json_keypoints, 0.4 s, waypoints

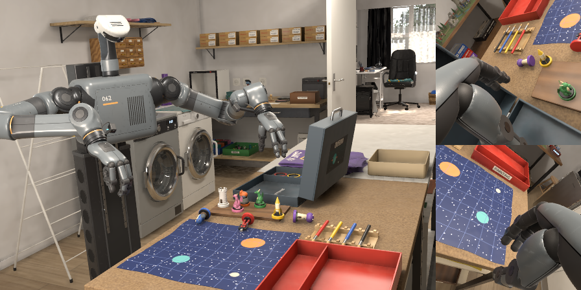R 562 -297 180, 0 -1 -100, 99 16 0, 34, tips 17 21 124, 26 72 125, 6 72 125, -13 40 67. L 563 293 183, 0 1 -100, -98 18 0, 96, tips 17 13 122, 29 -106 123, 6 -107 124, -13 -40 67. Base. Camera 1762 -884 546, -77 61 -19, 63 78 -5
{"right": {"points": [562.1, -295.6, 300.1, 535.6, -301.0, 180.1, 589.0, -292.2, 180.1], "thumb": [16.8, 21.2, 123.8], "index": [25.8, 71.6, 125.1], "middle": [5.6, 72.1, 124.7], "ring": [-13.1, 40.0, 67.1]}, "left": {"points": [562.3, 292.3, 303.1, 505.5, 303.7, 183.1, 619.7, 283.1, 183.2], "thumb": [16.8, 13.0, 121.8], "index": [29.1, -106.3, 123.4], "middle": [5.6, -107.0, 124.3], "ring": [-13.1, -39.8, 66.5]}, "base": [0.0, 0.0, 0.000]}

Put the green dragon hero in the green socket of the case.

{"right": {"points": [561.8, -295.6, 302.0, 535.2, -300.8, 181.9, 589.3, -291.9, 182.1], "thumb": [16.9, 21.0, 124.0], "index": [25.4, 71.6, 125.1], "middle": [5.6, 72.4, 124.6], "ring": [-13.4, 40.0, 67.2]}, "left": {"points": [564.3, 284.3, 297.0, 508.3, 296.1, 176.7, 622.4, 275.2, 177.4], "thumb": [16.8, 8.0, 122.8], "index": [28.1, -101.3, 124.4], "middle": [5.6, -101.0, 124.3], "ring": [-12.9, -39.8, 66.4]}, "base": [0.1, 0.0, -0.001]}
